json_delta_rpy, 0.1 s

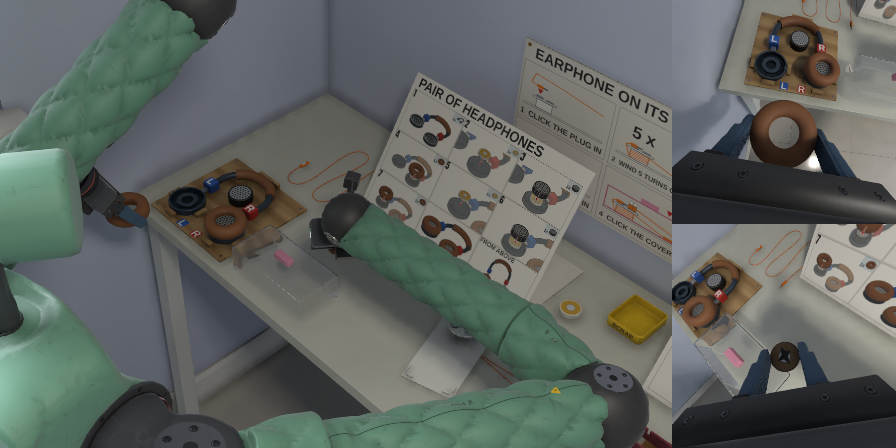R 735 24 116, 45 42 -79, 68 -74 0, 38. L 575 396 113, 55 -14 -82, -24 -97 0, 79. Camera -327 -737 1324, 60 44 -67, 59 -81 1

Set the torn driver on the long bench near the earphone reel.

{"right": {"position": {"x": 0.5, "y": -23.1, "z": -6.8}, "rotation": {"roll": 0.2, "pitch": -0.2, "yaw": -1.0}, "grip": 0.27}, "left": {"position": {"x": 0.0, "y": -0.1, "z": 0.0}, "grip": 0.64}}
